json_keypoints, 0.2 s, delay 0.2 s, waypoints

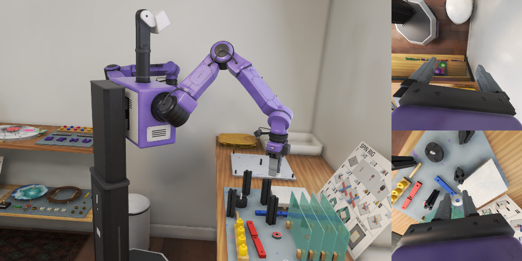R 351 -532 164, 1 -1 -100, 92 40 0, 29. L 388 352 233, 0 0 -100, 71 71 0, 94. Base. Camera -562 -1345 666, 53 80 -29, 84 -54 5
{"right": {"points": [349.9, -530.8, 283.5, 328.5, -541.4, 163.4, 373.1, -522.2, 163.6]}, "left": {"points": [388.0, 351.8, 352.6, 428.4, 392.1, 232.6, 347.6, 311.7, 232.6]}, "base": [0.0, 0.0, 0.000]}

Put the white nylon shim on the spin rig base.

{"right": {"points": [430.8, -432.7, 282.5, 420.5, -436.4, 162.6, 438.7, -428.1, 162.4]}, "left": {"points": [387.1, 352.1, 352.9, 427.7, 392.3, 232.9, 347.1, 311.6, 232.8]}, "base": [0.0, 0.0, 0.001]}
